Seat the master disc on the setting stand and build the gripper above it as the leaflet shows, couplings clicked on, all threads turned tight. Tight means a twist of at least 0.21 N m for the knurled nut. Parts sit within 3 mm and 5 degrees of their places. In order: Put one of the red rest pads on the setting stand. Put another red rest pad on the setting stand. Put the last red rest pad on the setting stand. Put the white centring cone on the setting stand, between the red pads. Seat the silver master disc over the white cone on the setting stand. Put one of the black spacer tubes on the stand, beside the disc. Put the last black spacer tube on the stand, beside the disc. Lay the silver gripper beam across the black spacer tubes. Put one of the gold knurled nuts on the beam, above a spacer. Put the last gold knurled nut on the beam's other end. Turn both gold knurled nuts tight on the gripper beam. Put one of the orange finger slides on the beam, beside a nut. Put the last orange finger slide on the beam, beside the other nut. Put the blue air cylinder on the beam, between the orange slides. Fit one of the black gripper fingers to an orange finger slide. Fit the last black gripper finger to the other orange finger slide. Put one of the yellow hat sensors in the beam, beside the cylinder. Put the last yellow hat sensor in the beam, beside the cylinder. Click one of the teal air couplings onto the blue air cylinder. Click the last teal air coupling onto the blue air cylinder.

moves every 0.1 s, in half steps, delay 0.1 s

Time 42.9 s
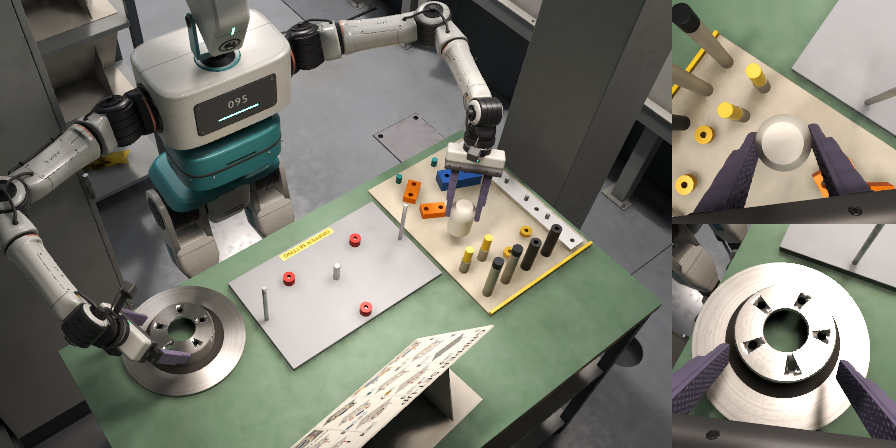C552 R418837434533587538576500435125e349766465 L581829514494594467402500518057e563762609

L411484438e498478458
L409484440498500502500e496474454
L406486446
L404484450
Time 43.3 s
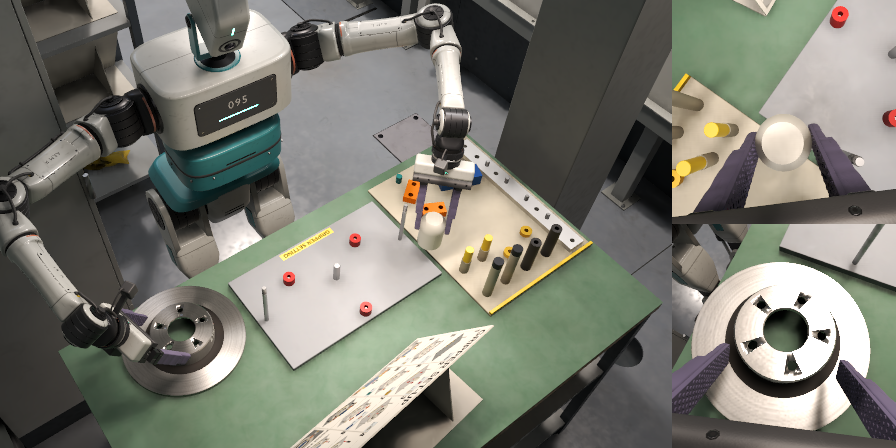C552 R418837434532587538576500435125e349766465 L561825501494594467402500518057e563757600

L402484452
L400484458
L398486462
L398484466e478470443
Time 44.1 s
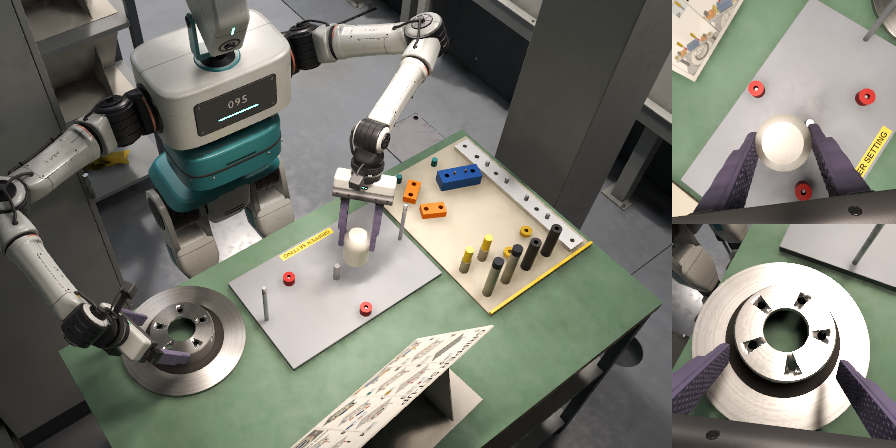C552 R418837434533587538576500435125e349766465 L516820484494594467402500518057e555746575

L462516490
L488518497
hold
L500500500
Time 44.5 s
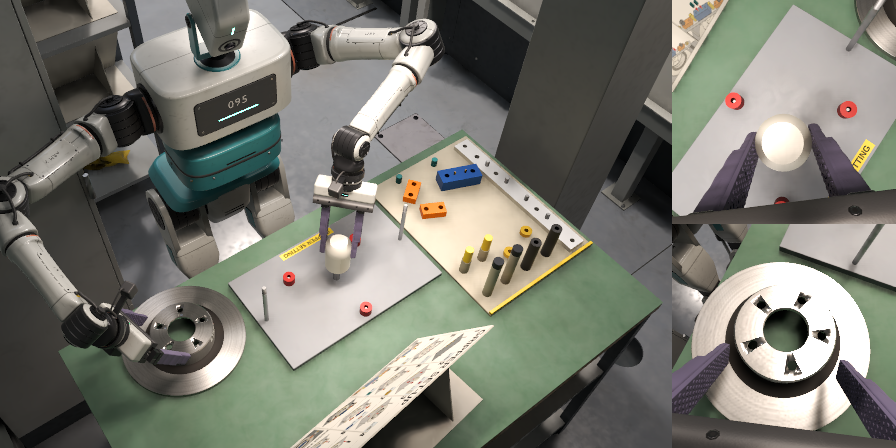C552 R418837434533587538576500435125e349766465 L509824482494594466402500518057e551745568

hold
hold
L500502502
L498506502
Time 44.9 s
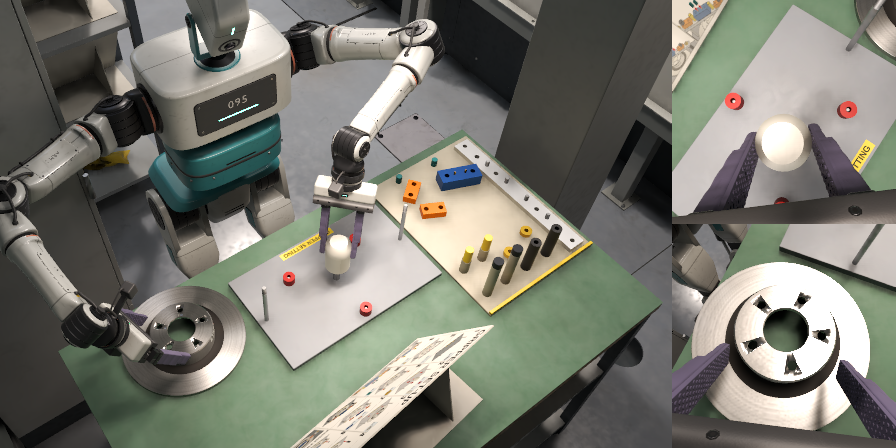C552 R418837434533586538576500435125e349766465 L509824482493594466402500518057e552746568

L500510500
L500514500
L500518500
L500518500498500500500
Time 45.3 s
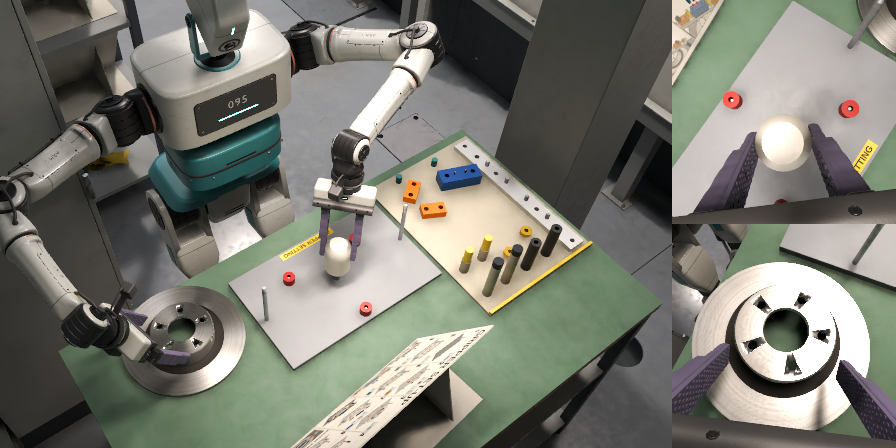C552 R418837434533586538576500435125e349766465 L509827482494594466402500518057e552747568

L500510500
L500500500
hold
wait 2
L500516500
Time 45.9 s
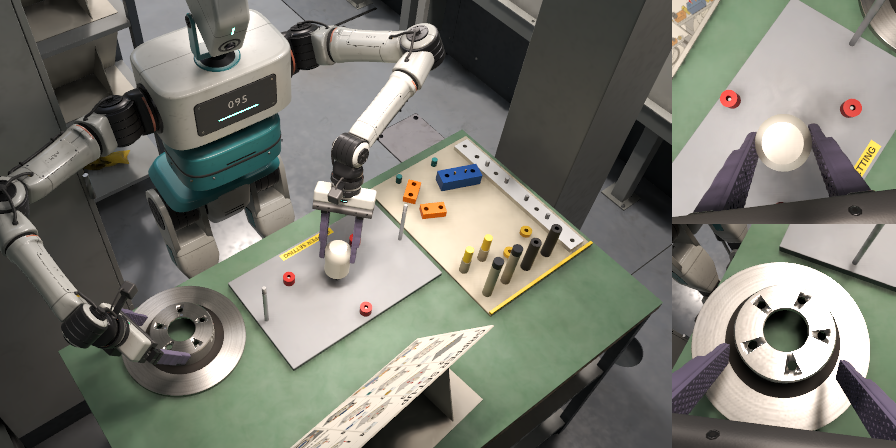C552 R418837434533586538576500435125e349766465 L509829482494594466402500518057e552748567

L500534500
L500540500
L500532500e498508490
L500524500
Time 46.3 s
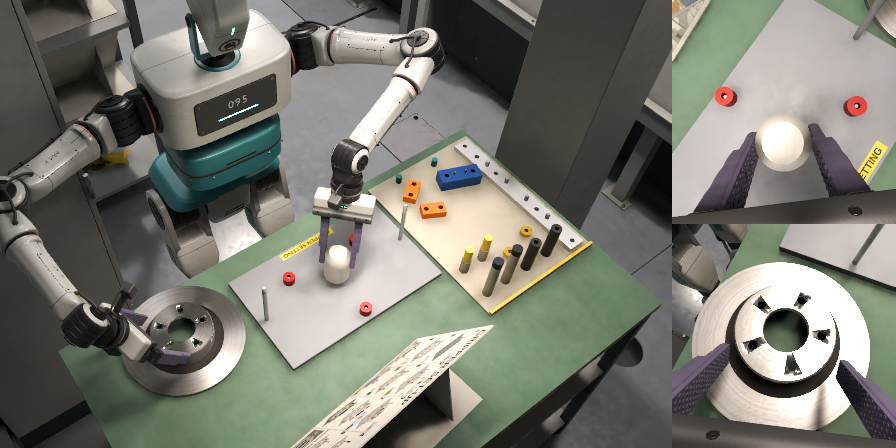C552 R418837434533587538576500435125e349766465 L509835482494594466402500518057e552750566

L500516500500500500510
L500510500500500500509
hold
hold
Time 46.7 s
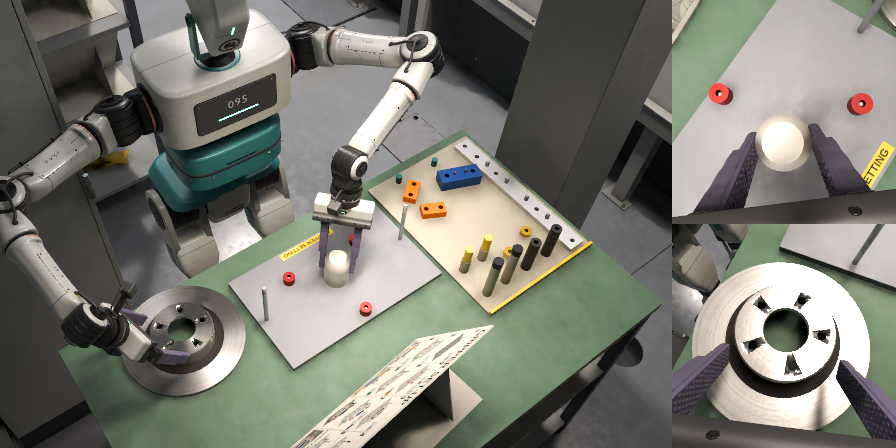C552 R418837434533587538576500435125e349766465 L509838482494594466402500518057e552751565

hold
hold
L500494500
L500472500
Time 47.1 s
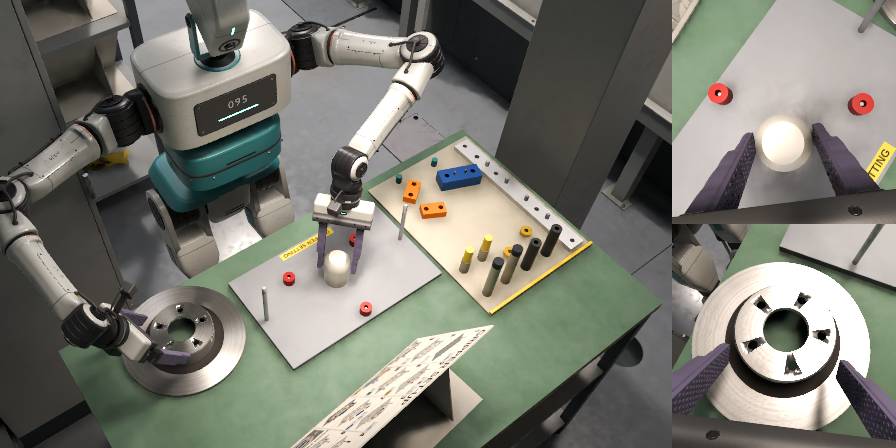C552 R418837434533586538576500435125e349766465 L509839482494594466402500518066e552751565

L500450500
L500444502
L496450500
L482462499498504500500
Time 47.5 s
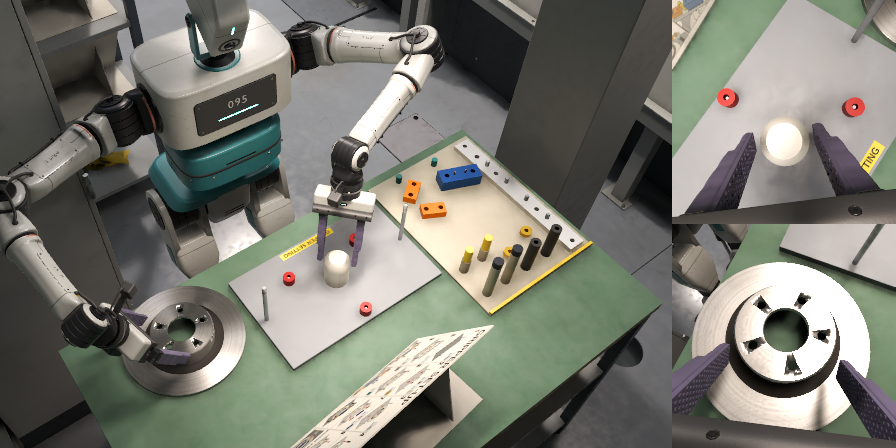C552 R418837434533586538576500435125e349766465 L509830482494594465402500518066e552748567

L462470498494508502500
L434482499490512502500
L408490498488516503540e479482477
L396496498488516504540
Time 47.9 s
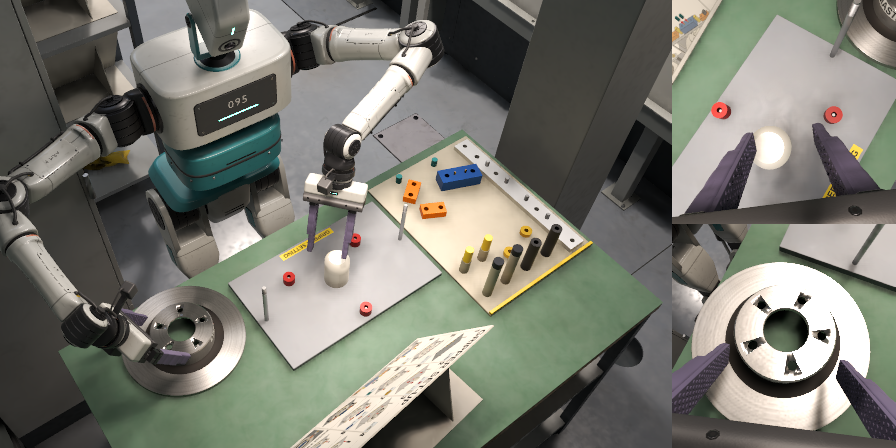C552 R418837434533587538576500435125e349766465 L500823482491592462403500524066e551745567

L394498494488516504540
L393500488488516504540
L395500478488516506536
L398500466486516507500e458502446
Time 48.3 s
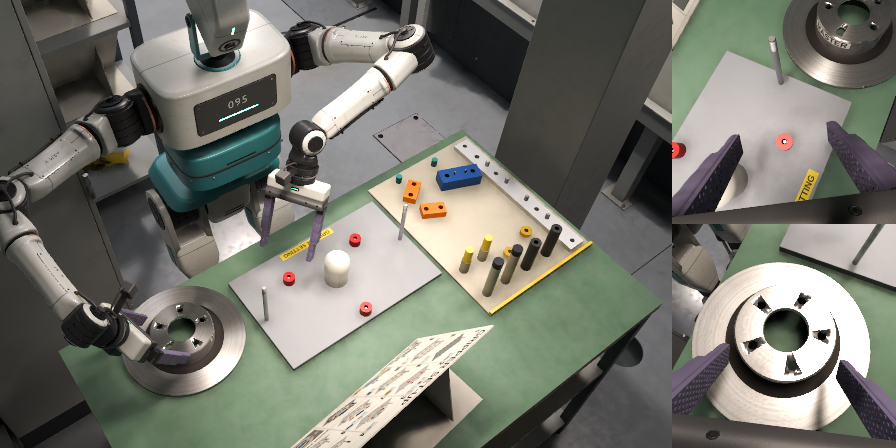C552 R418837434533587538576500435125e349766465 L477823481483588455406500535106e544743558

L404498456486516507500e454506446
L410498446488516506500e454516446
L415498436488516506500e454526446
R500500500 L421502429486516509500e454532448
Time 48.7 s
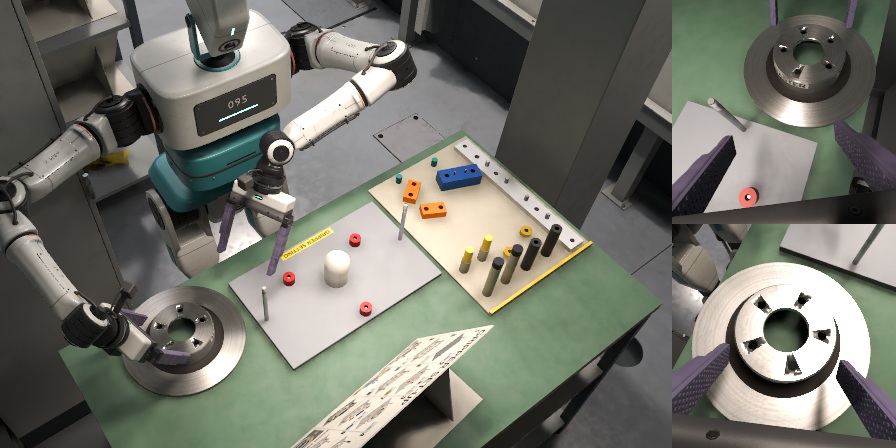C552 R418837434533587538576500435125e349766465 L456823472474583450411500546124e533744545

L425512427486518509500e456540452
L435534435486520509500
L446552444484518509500
L466558463486516509500
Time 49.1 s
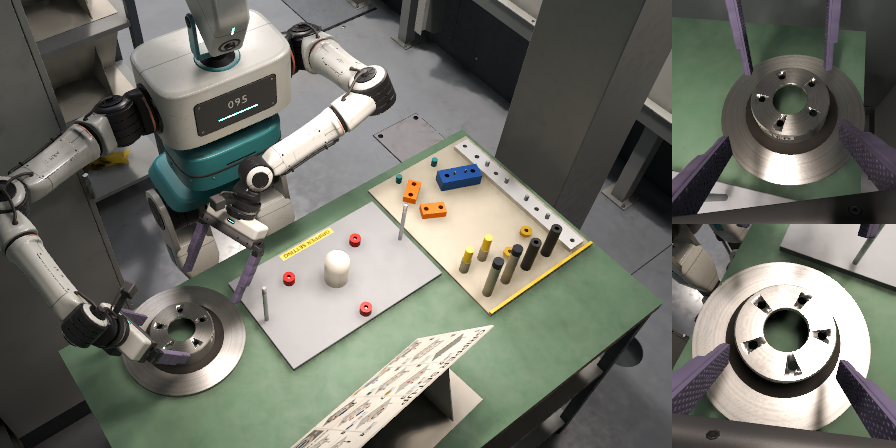C552 R418837434533587538576500435125e349766465 L439826457462577448419499558124e523753535

L485554483490512506500
L498532494
hold
L502502500
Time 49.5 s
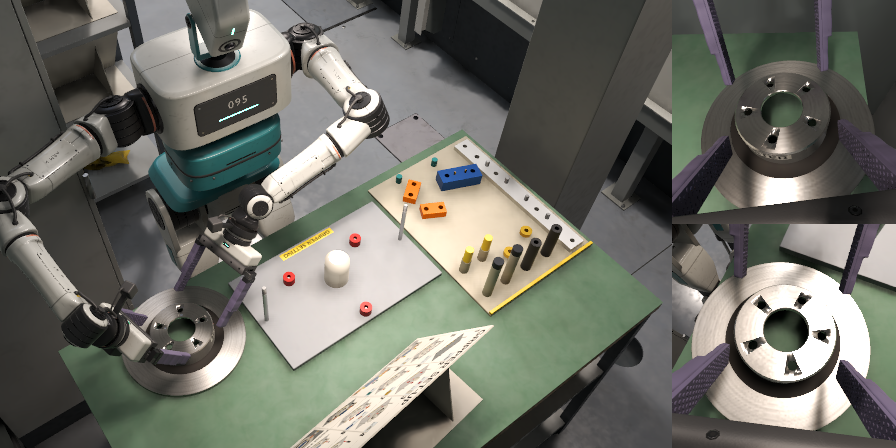C552 R418837434533587538576500435125e349766465 L434836453454571447424500565124e522764531

hold
hold
R498500498 L498500498
R494498496 L496500494
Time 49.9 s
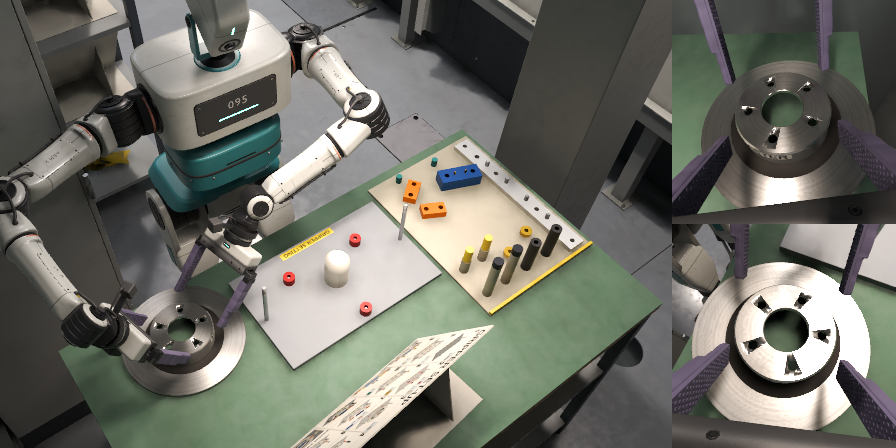C552 R418837434533586538576500435125e349766465 L434837453454571446424500565124e522764531

L496500496
R498500498
hold
hold
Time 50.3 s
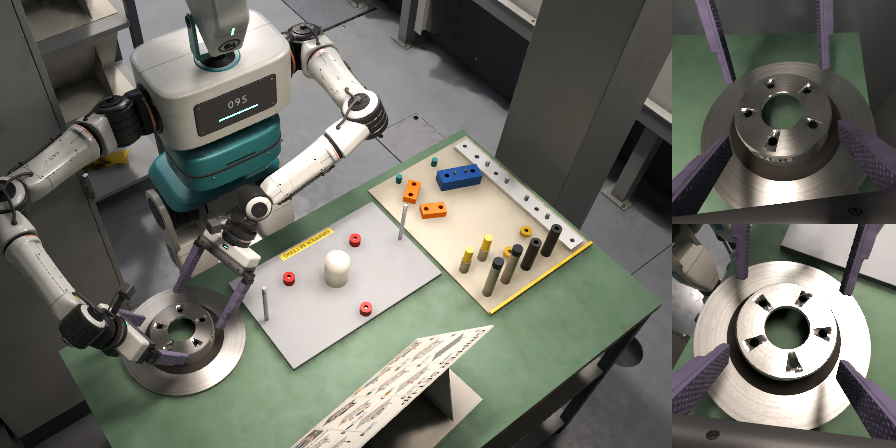C552 R417837433533586538576500435125e348766465 L433837452454571446424500565124e521764531

R500520500 L498516498
R500540500 L498534498
R500548500 L498544498e494524494
R502546502 L498542496e490524492
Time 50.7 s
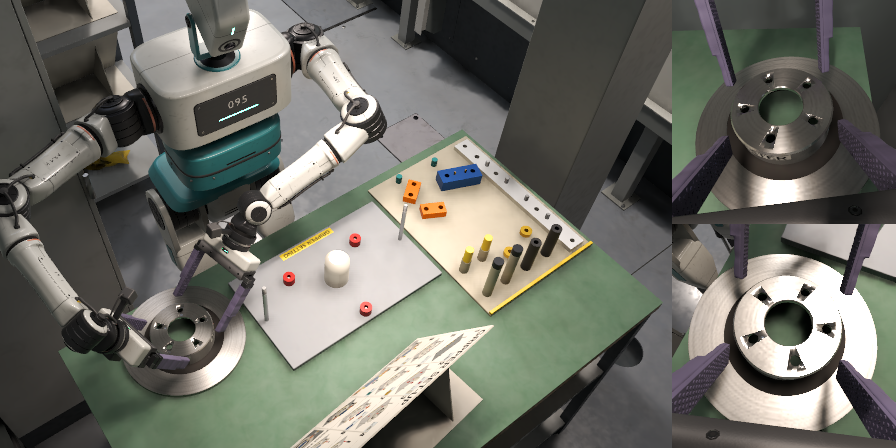C552 R417843433533586538576500435125e349767464 L433842452454571446424500565124e520767530

R506534508 L494534494e494522496
R510520512 L494526492e490518494
R513508517502500498500 L492514488498500502500
R515502519504500496500 L487506485496500504500
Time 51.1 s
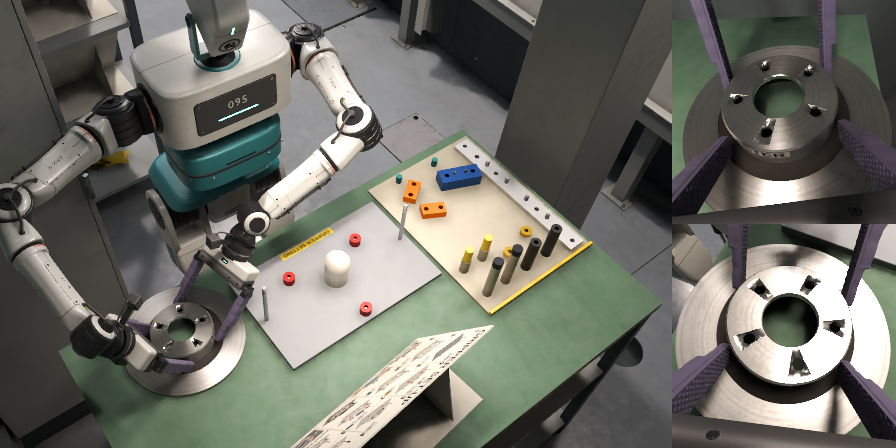C552 R419849435533586538576500435125e350769464 L432848450454571446424500565124e518772529

R519500523508500494500 L485502481492500506500
R523500529510498494497 L483498481490500506500
R523500527 L485498481
R521500525506496496490 L487496485496500504490
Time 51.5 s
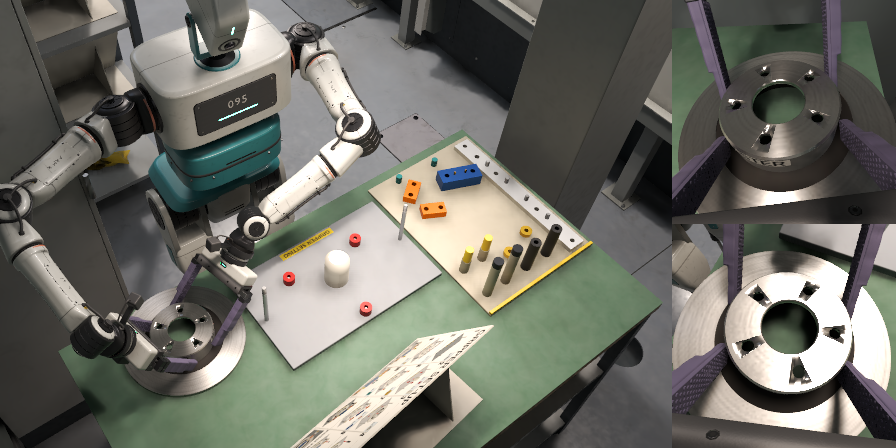C552 R420849436535585540575500434128e350770464 L430849448452567443424500565128e518776529

R521500525506498496490 L487496485496500504490
R521500525506496496490 L487496485498500502490
L487496485498498502500
hold
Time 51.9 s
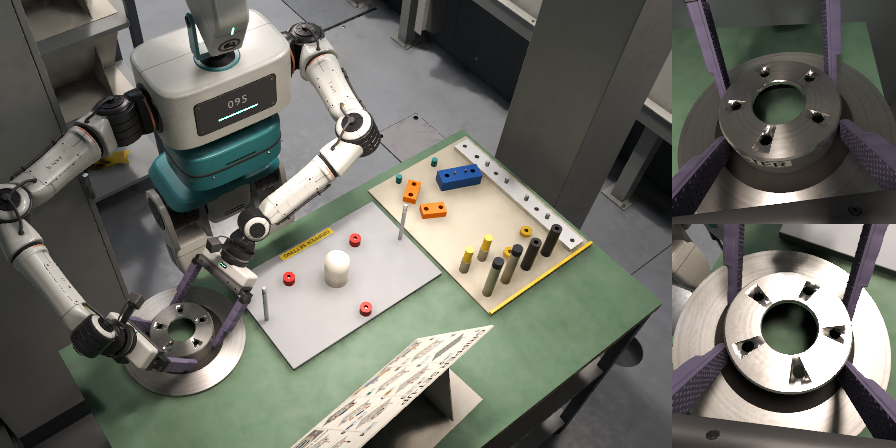C552 R420849436535585539575500434128e349770464 L430849448452567444424500565128e518776529

hold
R521494525 L487488487
R521486525 L487476487
R521474525 L487464485
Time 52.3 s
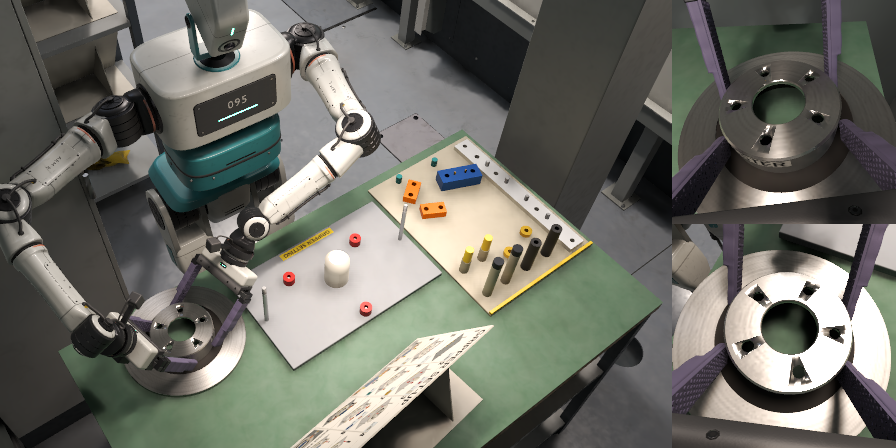C552 R420849436535585539575500434128e349770464 L430849448452568444424500565127e518776529

R521462525e502488500 L487452485e494478498
R521452525e500484502 L485442485
R519450523 L485440483
R519460523 L485450483
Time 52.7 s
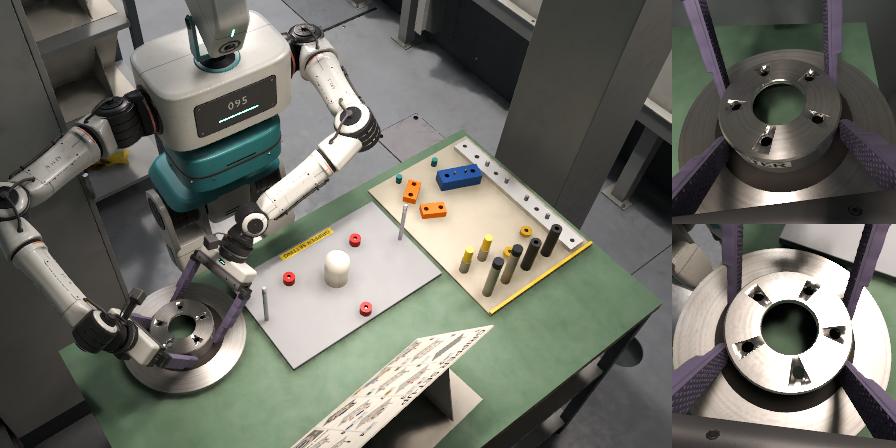C552 R420846437533586539576501435128e349768464 L430846449454570446424500565127e517771528

R519470521 L485460481
L485466481
hold
hold
R521454523 L487444483
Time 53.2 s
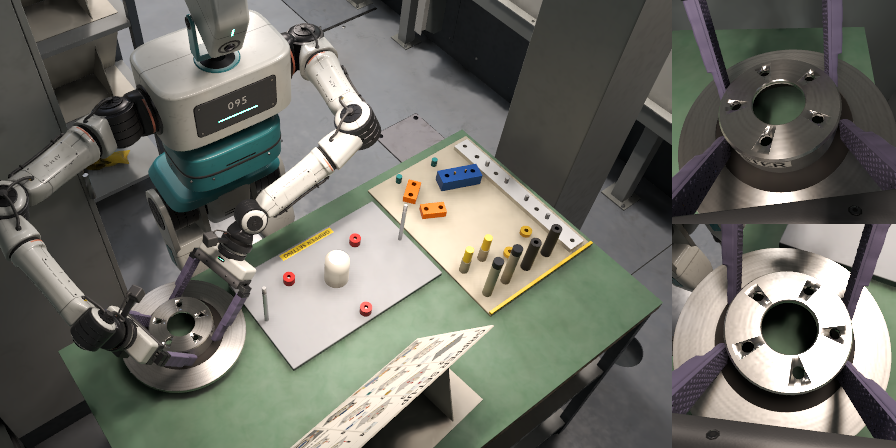C552 R420844437533586539576501435128e349767465 L430844449454570446424500565127e517769529

R523430525508498492500 L487420483
R523410525 L489400482
R523404527 L489394484e506458510
R525400525 L489390484486500509500e506456512
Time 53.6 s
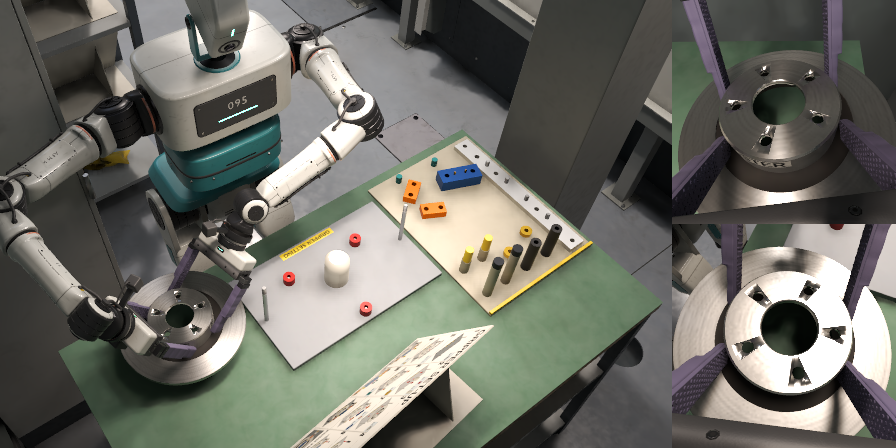C552 R421832437533586539575501434128e347765466 L431831449453570446424499565127e519761530

R525398525 L491390484e509460514
R527398527 L493390486e509464514
R533400529506500492500 L497392488486502509500e513468515
R546404536506504490500 L512396494486506509500
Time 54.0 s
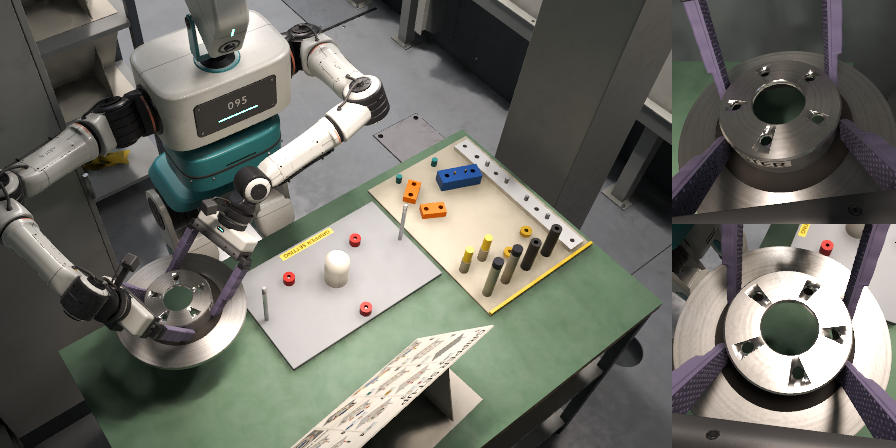C552 R422817438533586539575501434128e348761466 L433817450453570446424499565127e521755533

R560412546506508490500 L526404501486510509500
R578432555506512490500 L545424512486514509500
R591452562506516490500e510480500 L559446520488518508500
R599466566505518488500e512480499 L565460521488520508500
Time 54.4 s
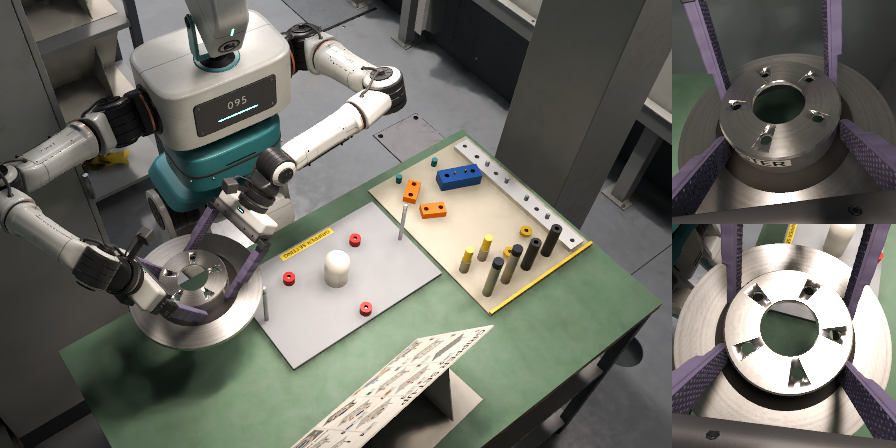C552 R432806443536586535568501427128e349757466 L444805454448569451431500573127e531754539

R599466564505518488500 L563464523488520508500
R599466566505518488500 L561466525490520510500
R599464564505518486500 L561466527492520508500
R601464564503518486500 L561470527492520508500
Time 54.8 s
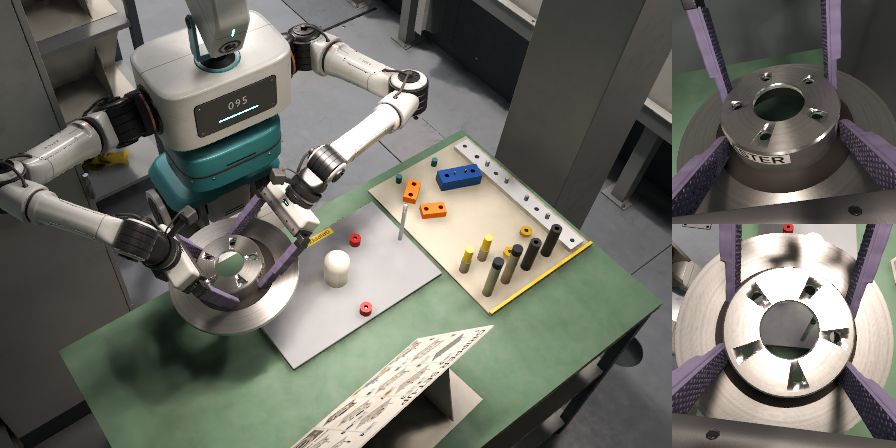C552 R452805454541587528553502415128e354752465 L465803462438569462447499585127e547766552

R601462562501518486500e534468497 L559470528492520508500
R601462562501520484500e538462498 L559470530492520508500
R601460562501518484500e544464498 L557470532494520508500
R601460560501518484500e550462500 L555470532494520508500
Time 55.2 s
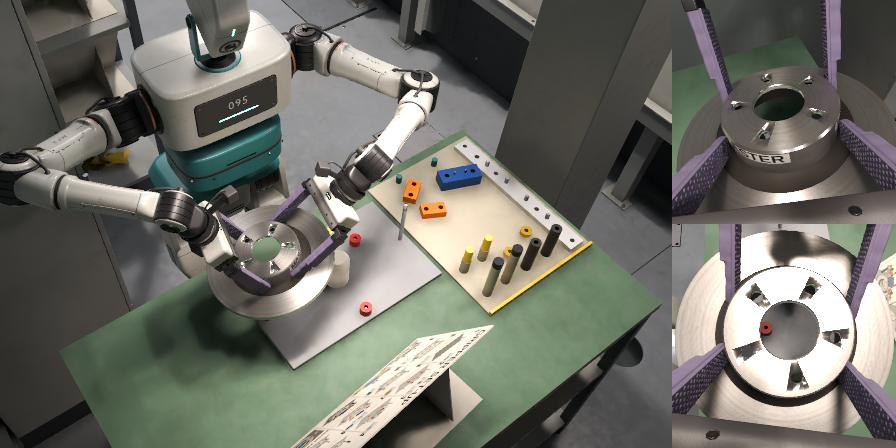C552 R467804463545587520539501408128e361746465 L481802469433568471460500592127e552770557

R601460558501520484500e556458506 L555472532494520508500
R602460556501520482500e563456511 L555472532496520508500
R602460556499520482500 L555472534496520508500
R602462554499520482500 L553474534496520508500
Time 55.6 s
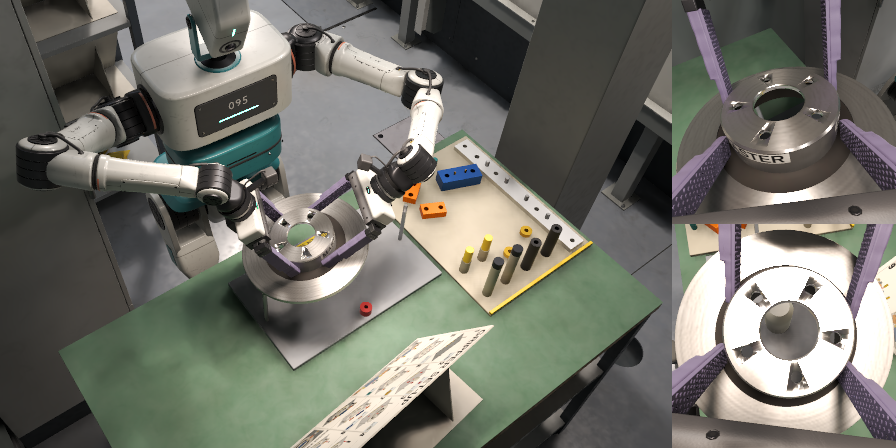C552 R484803473547587513523502403128e375736466 L499801476429568483476500597127e554772561

R598470550499518484500 L549482532496520510500
R584488541497514484500 L533500525496516510500
R565504529497510482500 L515518517498512508500
R547514518499506482500 L496532510
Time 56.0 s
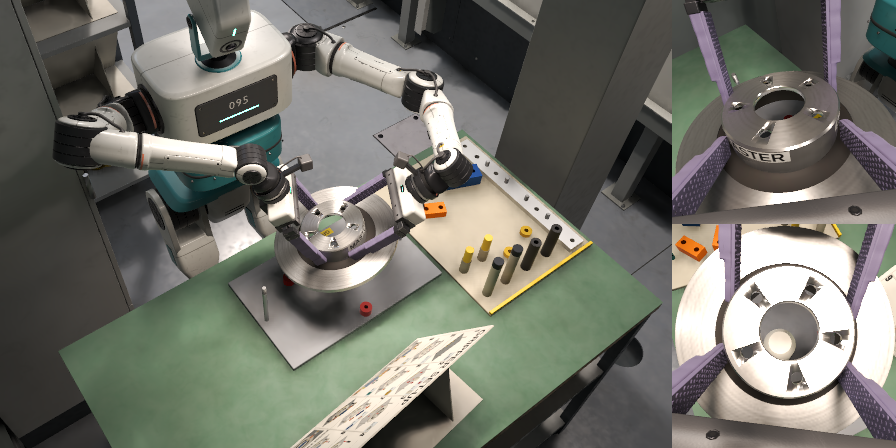C552 R499807481548587505510500400128e392727470 L514804483426567492490500599127e554773562

R536516510e522496505 L486536503496504508500
R530518507 L480540501496502508500
R526516505 L476540501
R524516505 L474540499
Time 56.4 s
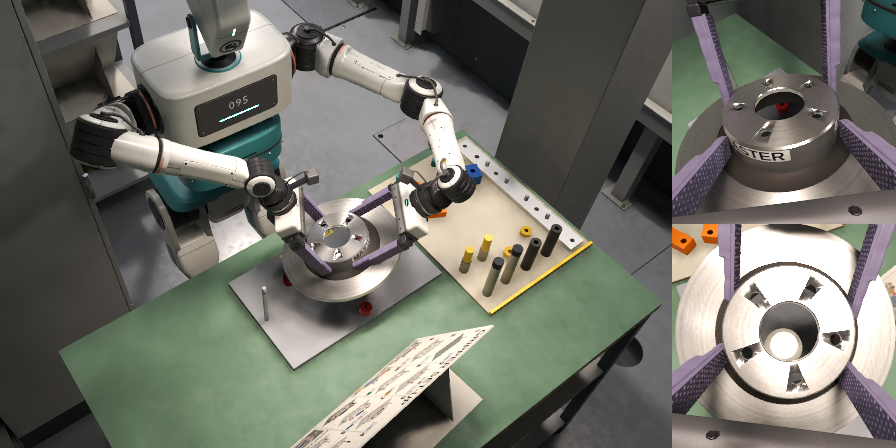C552 R501820483549587504508500400128e400727471 L516816484426567494492500600127e555779562

R526516505 L476540499
R526510505 L476534499
R526500503 L476522497
R526482503e498502498 L476504497
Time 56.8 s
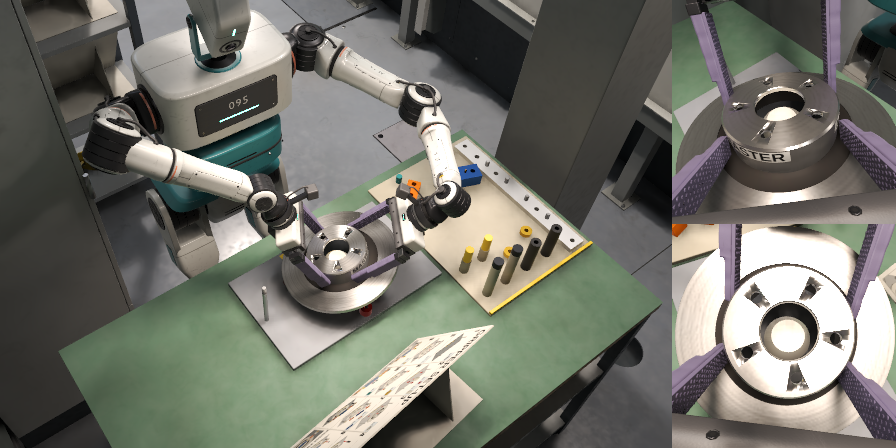C552 R501831483549587504508500400128e406730471 L516828484426567494492499600126e555785563

R526468503
hold
hold
R528464501498500494500 L474486497497500518500
